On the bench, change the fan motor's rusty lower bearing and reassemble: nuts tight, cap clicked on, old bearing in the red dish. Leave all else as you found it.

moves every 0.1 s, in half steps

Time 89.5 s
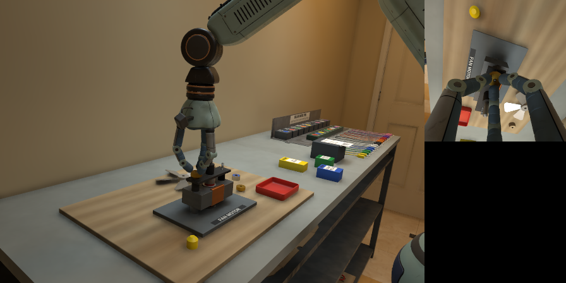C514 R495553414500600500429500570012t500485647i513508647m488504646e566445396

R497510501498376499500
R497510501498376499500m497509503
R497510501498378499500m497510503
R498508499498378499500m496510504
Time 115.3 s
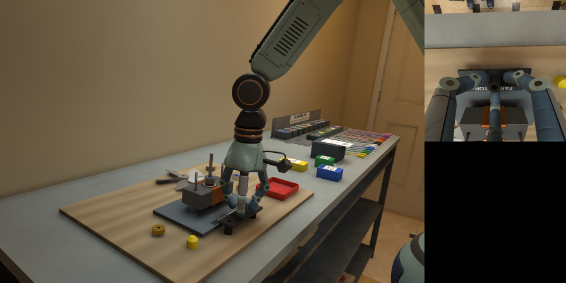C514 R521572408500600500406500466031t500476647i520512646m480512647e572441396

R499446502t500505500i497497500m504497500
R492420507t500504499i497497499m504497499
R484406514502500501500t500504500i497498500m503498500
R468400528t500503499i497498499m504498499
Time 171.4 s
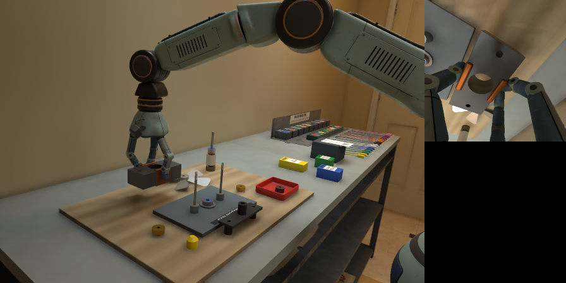C514 R464564436500600501422499563040t500443646i505512641m494512641e545474407

R562434484
R570442482
R575448480
R577456481
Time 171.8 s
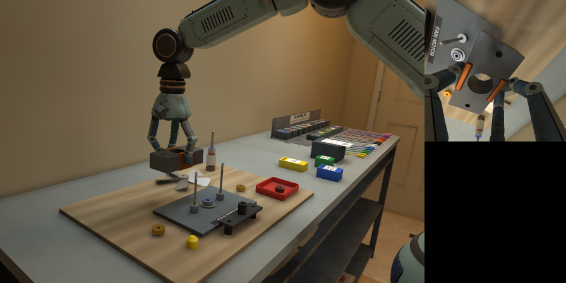C514 R480551432500600500422500563039t500443646i505511641m493511641e556457404

R580462480
R579472482497498496500m511469481
R564484485
R544496489
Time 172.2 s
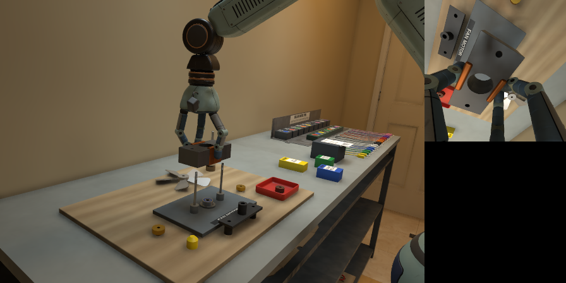C514 R496547428500600500422500562039t500442646i505511641m493511641e568445401

R521498493
hold
Rt500553482i490469481
hold
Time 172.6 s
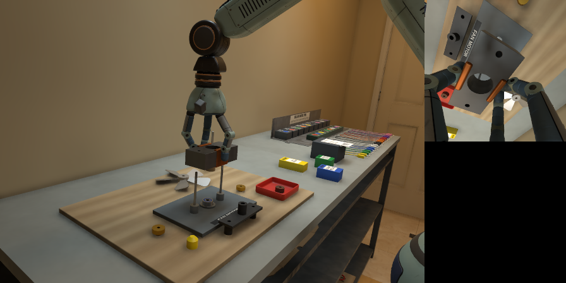C514 R498548428500600500422501562039t500442646i505511641m493511641e570444400

R500494500
R497502501500502500500
R496508500502502501500
R496512498
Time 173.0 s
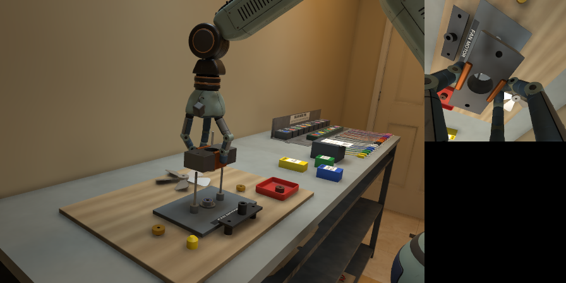C514 R498549428500600501422499563039t500442646i505511641m493511641e569444400

R500512500
R503506499
hold
hold
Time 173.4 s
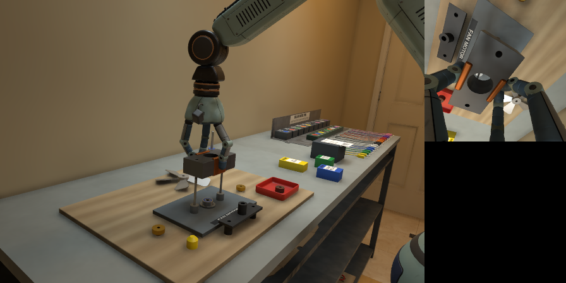C514 R497552428500600501422499563039t500442646i505511641m493511641e568445401

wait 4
R503490499
hold
hold
hold
